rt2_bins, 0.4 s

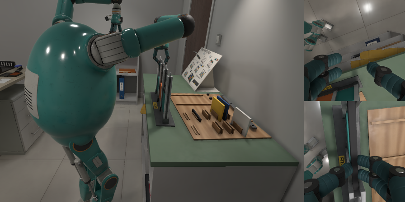R 483 -64 243, 9 -7 -99, 77 -63 11, 2, tips 0 -9 144, 12 10 146, -12 10 146. L 379 268 359, 0 1 -100, 89 45 0, 35, tips 0 27 145, 12 -26 147, -12 -26 147. Base. Camera -353 -835 482, 65 65 -40, 72 -69 6

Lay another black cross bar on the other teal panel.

0 128 127 86 128 128 128 255 128 128 129 128 128 128 128 128 128 128 128 128 128 128 128 183 128 128 128 128 128 128 128 128 128 128 128 128
